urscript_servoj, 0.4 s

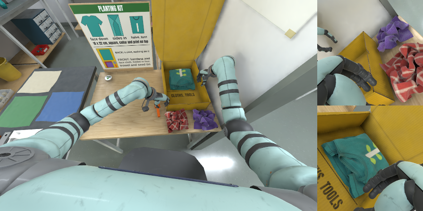R joints 43 12 0 74 51 -99 20, 594 -194 936, -11 -4 -99, 92 36 -11, 26, tips 13 20 104, 18 59 105, 3 59 105. L joints 35 31 -43 109 72 -80 18, 411 31 918, 1 -2 -100, -44 90 -2, 33, tips 13 -16 104, 18 -61 105, 3 -62 105. Torso joints 326. Base. Head 7 55. Camera 89 8 1441, 52 7 -85, 12 -99 -1
servoj([0.7461, 0.2118, 0.0053, 1.2970, 0.8891, -1.7356, 0.3415]) # right
rq_move(173) # right
set_thumb([0.013, 0.020, 0.104]) # right
set_index([0.018, 0.059, 0.105]) # right
set_middle([0.003, 0.059, 0.105]) # right
servoj([0.6084, 0.5353, -0.7420, 1.8949, 1.2648, -1.3993, 0.3066]) # left
rq_move(151) # left
set_thumb([0.013, -0.016, 0.104]) # left
set_index([0.018, -0.061, 0.105]) # left
set_middle([0.003, -0.062, 0.105]) # left
set_torso([0.326])
set_base([0.000, 0.000, 0.0000])
set_head([0.1163, 0.9675])

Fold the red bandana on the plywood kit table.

servoj([0.5412, 0.2120, -0.0651, 1.6602, 0.9869, -1.8787, 0.4523]) # right
rq_move(172) # right
servoj([0.5415, 0.4699, -0.7781, 1.9907, 1.0444, -1.4810, 0.5995]) # left
rq_move(168) # left
set_thumb([0.013, -0.019, 0.104]) # left
set_index([0.018, -0.060, 0.105]) # left
set_base([0.000, 0.000, -0.0001])
